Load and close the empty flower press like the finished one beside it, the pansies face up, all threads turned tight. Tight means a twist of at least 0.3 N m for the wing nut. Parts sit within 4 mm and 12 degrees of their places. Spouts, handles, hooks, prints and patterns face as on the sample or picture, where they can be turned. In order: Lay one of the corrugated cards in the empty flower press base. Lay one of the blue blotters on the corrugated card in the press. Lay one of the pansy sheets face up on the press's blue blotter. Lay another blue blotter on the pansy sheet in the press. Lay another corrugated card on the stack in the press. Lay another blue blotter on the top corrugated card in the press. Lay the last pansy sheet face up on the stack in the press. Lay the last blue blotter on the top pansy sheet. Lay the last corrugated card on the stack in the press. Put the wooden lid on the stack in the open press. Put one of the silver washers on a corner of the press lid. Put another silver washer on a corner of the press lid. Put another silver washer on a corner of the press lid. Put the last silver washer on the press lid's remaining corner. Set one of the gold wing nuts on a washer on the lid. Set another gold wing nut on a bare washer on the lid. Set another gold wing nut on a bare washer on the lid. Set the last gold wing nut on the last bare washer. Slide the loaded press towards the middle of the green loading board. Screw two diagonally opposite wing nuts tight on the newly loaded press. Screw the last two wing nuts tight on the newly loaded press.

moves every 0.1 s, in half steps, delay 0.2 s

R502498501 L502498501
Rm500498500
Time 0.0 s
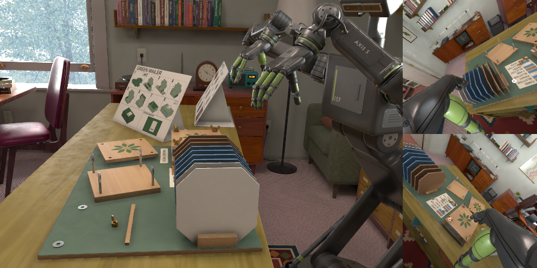C518 R545556573501600500405501469096t515488623i521606624m504606625r487607622l472604602e558527655 L548553472500600500595500531096t515512623i521394624m504394625r487393622l472396602e624548445

Ri498500500m500481499r500489501l500498501
Ri496500500m500456485r500458494l502476507
Ri495500500m502445462r502437467l506446496
Rm502459456r503449447l507439468
Ri498500500m502483469r502477457l505462455
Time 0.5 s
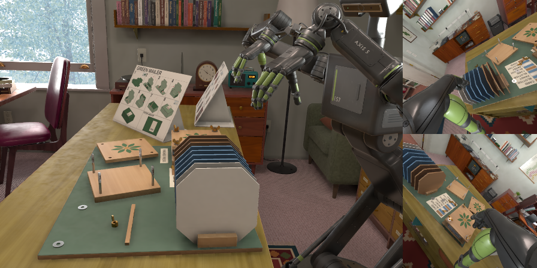C518 R545556573501600500405501469081t515488623i517606624m504561609r488562613l474577609e558527655 L548553472500600500595500531096t515512623i521394624m504394625r487393622l472396602e624548445

Rm501496487l501489465
Rm500499494l500500486
Rt500501500i500499500m500500496r500501495l500501493
R496498498t500512501i500489501m500500497
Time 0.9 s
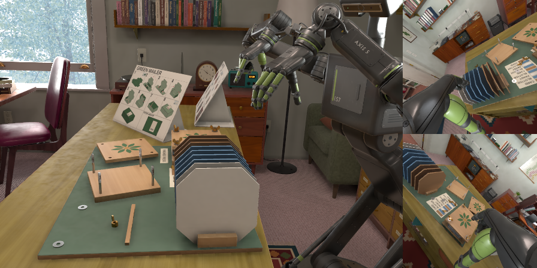C518 R545556573501600500405501469072t515488623i515605624m506544577r490539571l478538563e558527655 L548553472500600500595500531096t515512623i521394624m504394625r487393622l472396602e624548445

R485498495t500514501i500488501
R485498495t500515501i500485501
Rt500513500i500486500
R500500500t500513500i500487500
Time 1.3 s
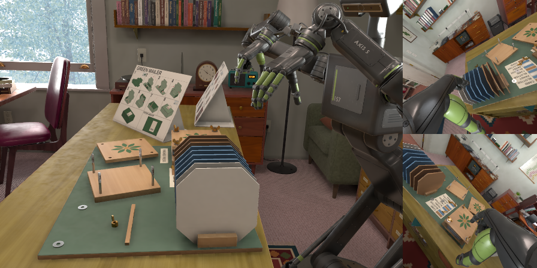C518 R543556572501600500405501469051t515502624i516592625m506544575r490540566l478539559e558527654 L548553472500600500595500531096t515512623i521394624m504394625r487393622l472396602e624548445

Rt500513500i500488500
Rt500512500i500488500
Rt500510500i500488500
R504496502t500509500i500489500
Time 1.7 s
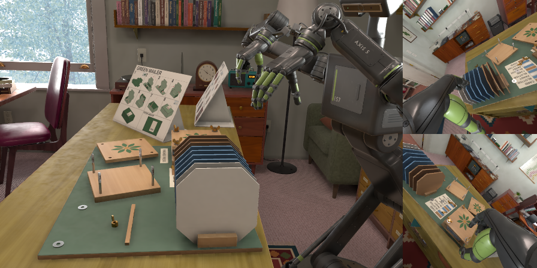C518 R542556572501600500405501469027t515517624i516575625m506544575r490540566l478539559e558527653 L548553472500600500595500531096t515512623i521394624m504394625r487393622l472396602e624548445

Rt500509500i500495500
R504496502t500503500i499496500
Rt500504500
Rt500504499i500494499m500500499
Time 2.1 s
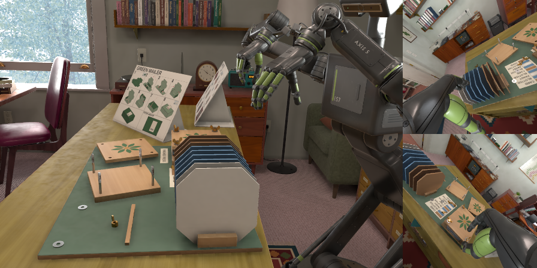C518 R543556572501600500405501469013t515527625i516566625m506544575r490540566l478539559e558527653 L548553472500600500595500531096t515512623i521394624m504394625r487393622l472396602e624548445

Rt501512496i502487496m500500497r500500497l501500498
Rt500501500i500501500m499500500r501500500l501500500 B501501501
Rm500500501r500500501 B506507505
R502498501 L502498501 B515518511
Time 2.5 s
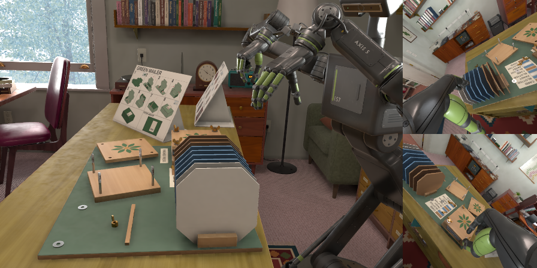C518 R543556572501600500405501469000t516535622i516557623m506544573r490540565l479539558e558527653 L548553472500600500595500532096t515512623i521394624m504394625r487393622l472396602e624548445

Rl500500501 B524530518
Rt500499500 B531539524
B536544527
B536544527
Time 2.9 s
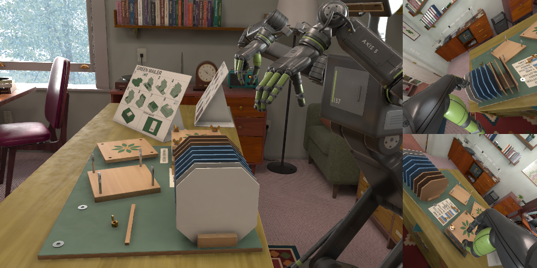C518 R539556558500600500406500466009t515530624i515564625m506544574r490540566l479539559e552527642 L548552459500600499594500535096t515512623i521394624m504394625r487393622l472396602e625548436

B533541525
B527534521
B520525515
B510512508
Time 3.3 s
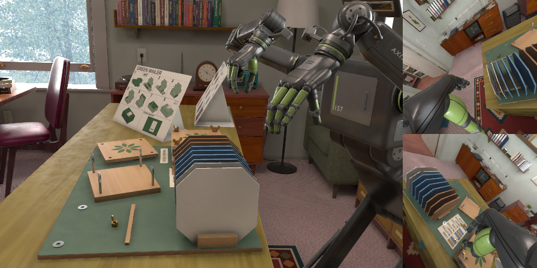C518 R531556521501600501409501457009t515530624i515564625m506544574r490540567l479539560e536527605 L549553423500600501590500543096t515512623i521394624m504394625r487393622l472396602e628548407

hold
hold
hold
hold
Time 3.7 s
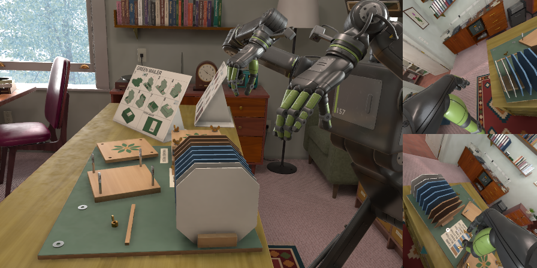C518 R531556517500600501410501456009t515530624i515564625m506544574r490540567l479539560e535527601 L550553419500600500590500544096t515512623i521394624m504394625r487393622l472396602e629548402

hold
hold
hold
hold
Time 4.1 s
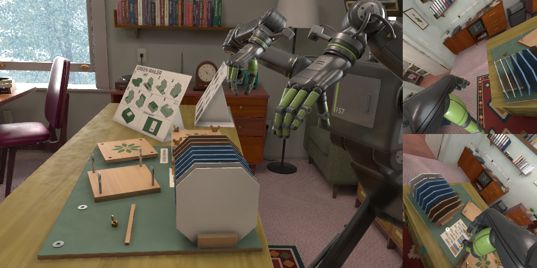C518 R531556517501600500410501456009t515530624i515564625m506544574r490540567l479539560e535527600 L550553419500600500590500544096t515512623i521394624m504394625r487393622l472396602e629548403

hold
hold
hold
R504502497499500497500
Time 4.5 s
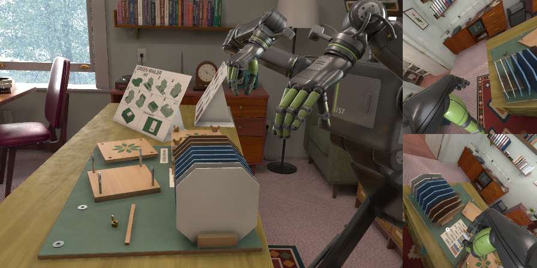C518 R531556517501600500410501456009t515530624i515564625m506544574r490540567l479539560e534527600 L550553419500600500590500544096t515512623i521394624m504394625r487393622l472396602e629548403

R508504493496500494500
R512506490494498490500e500502500
R514510485492498485500e499502502
R519512480490500479500e498502499
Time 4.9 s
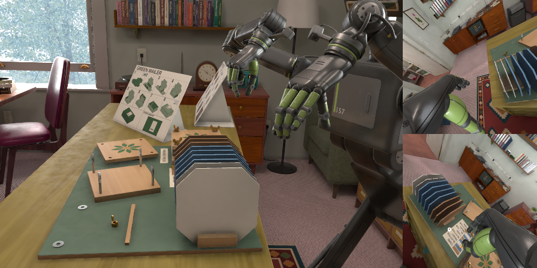C518 R532557516505600498410504456009t515530624i515564625m506544574r490540567l479539560e534528600 L550553419500600500590500544096t515512623i521394624m504394625r487393622l472396602e629548403

R523514476486500475500e499504497
R528514472483502471500e499506502
R531514471481504466500e499508502
R535510466480504461500e497510501
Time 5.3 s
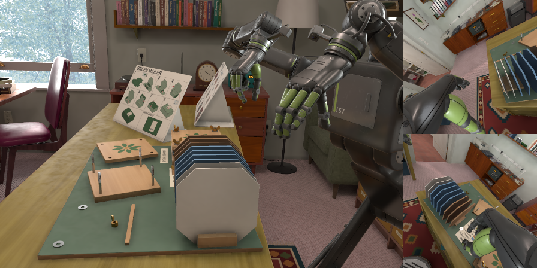C518 R538560510523597489412516455009t515530624i515564625m506544574r490540567l479539560e534528600 L550553419500600500590500544096t515512623i521394624m504394625r487393622l472396602e629548403

R535506462477506457500e497508501
R535498457475510452500e497508501
R533492456474516446500e497512501
R528484454471520443500e498512504
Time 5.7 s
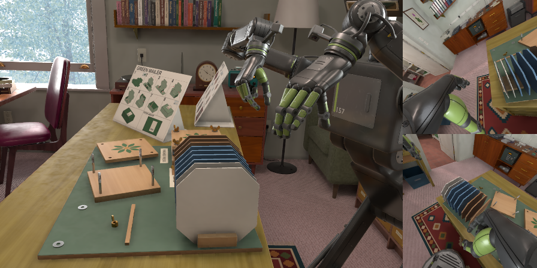C518 R546561501551581472418536455009t515530624i515564625m506544574r490540567l479539560e534530600 L550553419500600500590500544096t515512623i521394624m504394625r487393622l472396602e629548403

R521476450469524437500e498510504
R508466448468528434500e497510501
R492458449468534430500e497512501
R472452450467538427500e497514501
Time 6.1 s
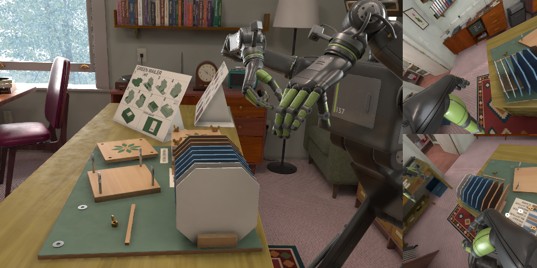C518 R551555488573543447433561458009t515530624i515564625m506544574r490540567l479539560e533532601 L550553419500600500590500544096t515512623i521394624m504394625r487393622l472396602e629548403

R448452456468544426500e497514501
R423454461468550421500e497516505
R398460471467556420500e497518505
R371472484467562420500e498516504
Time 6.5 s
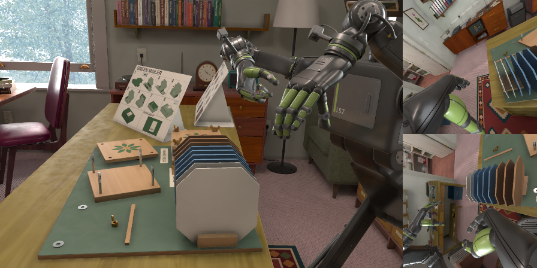C518 R540543477560488421461582458009t515530624i515564625m506544574r490540567l479539560e533535601 L550553419500600500590500544096t515512623i521394624m504394625r487393622l472396602e629548403

R352486501469568419500e498514504
R339504521469572419500e498514504
R333518541468574421500e497514501
R336532558467576425500e497510496
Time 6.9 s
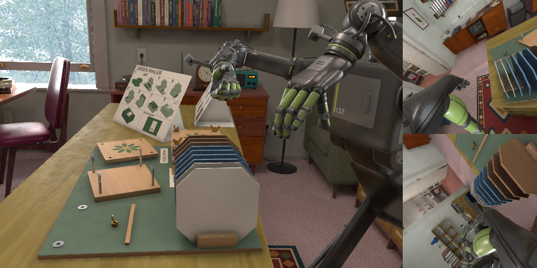C518 R511539475506452412488587452009t515530624i515564625m506544574r490540567l479539560e532537602 L550553419500600500590500544096t515512623i521394624m504394625r487393622l472396602e629548403

R344542573465580424500
R361532584453578420500
R387508582440572420500e495498484
R417486570427564423500e494490477
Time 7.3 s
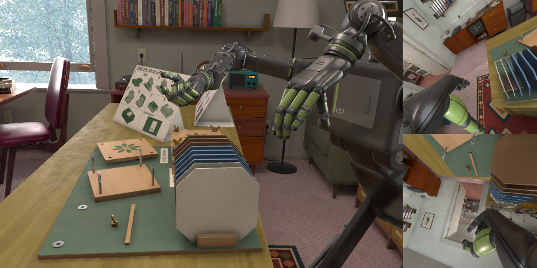C518 R473546489433451444502574433009t515530624i515564625m506544574r490540567l479539560e532539602 L550553419500600500590500544096t515512623i521394624m504394625r487393622l472396602e629548403

R444472557419556430500e496484478
R461474550415552434500e496486478
R474482547415550439500e496488478
R485492542415550441500e496492478
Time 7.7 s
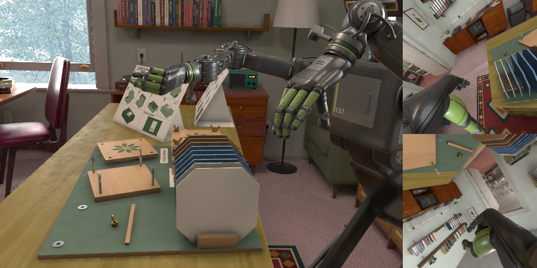C518 R454546506401487503494528404009t515530624i515564625m506544574r490540567l479539560e531538598 L550553419500600500590500544096t515512623i521394624m504394625r487393622l472396602e629548403

R493498539415550446500e497488479
R502500532418550449500e497488479
R510502525422550451500e496494478
R519504521427550454500e498490481
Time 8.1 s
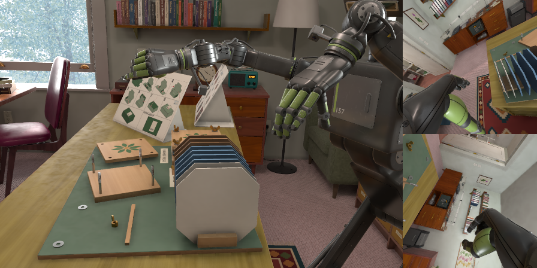C518 R452548517418548531453472416009t515530624i515564625m506544574r490540567l479539560e530535594 L550553419500600500590500544096t515512623i521394624m504394625r487393622l472396602e629548403

R523506516431552458500e498492481
R528504512435552460500e498492481
R531504509440550463500e498492481
R532500507446548466500e499492484
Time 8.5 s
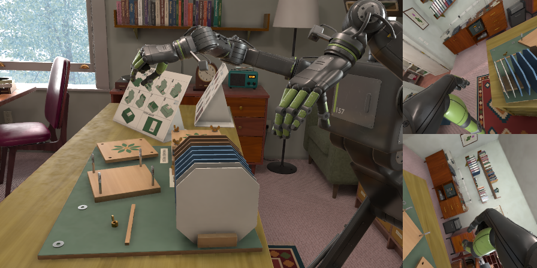C518 R456550520446581523420460454009t515530624i515564625m506544574r490540567l479539560e530534591 L550553419500600500590500544096t515512623i521394624m504394625r487393622l472396602e629548403

R534498504451548468500e501490485
R534498504457546469500e500490482
R535500502464542470500e499494484
R531506505470542471500e499494484
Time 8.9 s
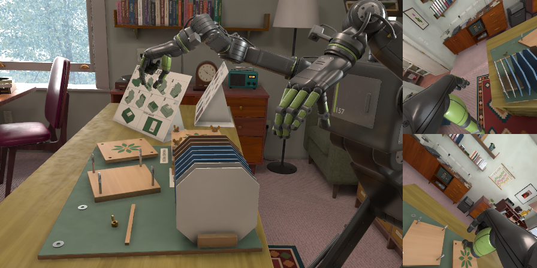C518 R465552520477597499403477505009t515530624i515564625m506544574r490540567l479539560e530531587 L550553419500600500590500544096t515512623i521394624m504394625r487393622l472396602e629548403

R522520514482538473500e500492487
R507534522497524480500e500494491
R493538523508510488500e501496494
R487536525513502493500e502494496
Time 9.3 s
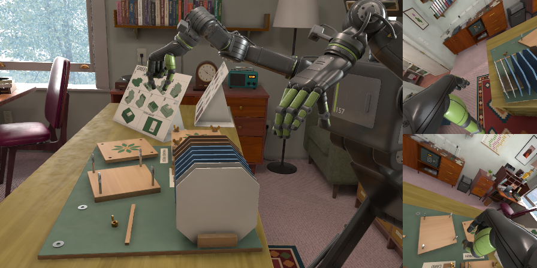C518 R470556522494599489406498533009t515530624i515564625m506544574r490540567l479539560e530530586 L550553419500600500590500544096t515512623i521394624m504394625r487393622l472396602e629548403

R488528523512500495500e500498496
R492524521509502496500e500498496
R494520517506502496500e501498498
R495512513505500498500
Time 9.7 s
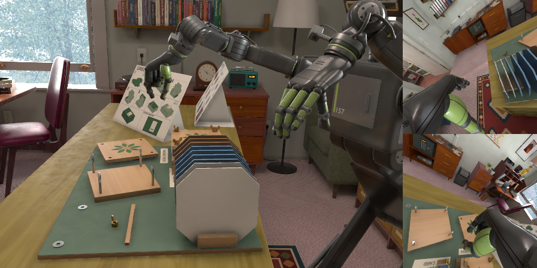C518 R467564527499600497406500534009t515530624i515564625m506544574r490540567l479539560e531529585 L550553419500600500590500544096t515512623i521394624m504394625r487393622l472396602e629548403

R499506511
R501504507503500499500
hold
R502498501
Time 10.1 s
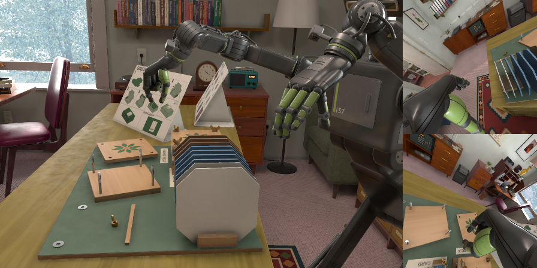C518 R467566529500600500406500535009t515530624i515564625m506544574r490540567l479539560e531529586 L550553419500600500590500544096t515512623i521394624m504394625r487393622l472396602e629548403

hold
hold
R488534501 L510464516500512500500
R475572501 L516430531500524500500
R470590502e489538490 L519416539500534500500e494448508
